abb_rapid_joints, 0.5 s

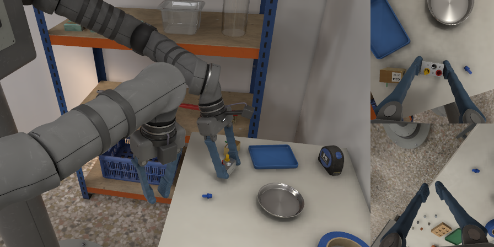R joints 72 25 -82 94 -142 116 -110, 511 -80 105, -6 -3 -100, 66 75 -6, 16. L joints 53 28 -63 85 74 -90 54, 640 123 32, 32 -13 -94, -36 -93 0, 49. Camera 696 -534 614, -21 80 -56, 97 26 0
T_ROB_R: MoveAbsJ [72.0,24.9,-81.7,93.5,-142.4,116.1,-110.2], vmax, fine, tool0;
T_ROB_R: g_MoveTo 15.9;
T_ROB_L: MoveAbsJ [53.0,27.6,-63.4,84.5,74.3,-89.5,54.3], vmax, fine, tool0;
T_ROB_L: g_MoveTo 48.6;

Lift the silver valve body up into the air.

T_ROB_R: MoveAbsJ [71.7,23.8,-81.2,91.8,-142.8,116.8,-106.7], vmax, fine, tool0;
T_ROB_L: MoveAbsJ [56.6,30.1,-62.2,90.1,78.4,-95.2,57.4], vmax, fine, tool0;
T_ROB_L: g_MoveTo 38.7;
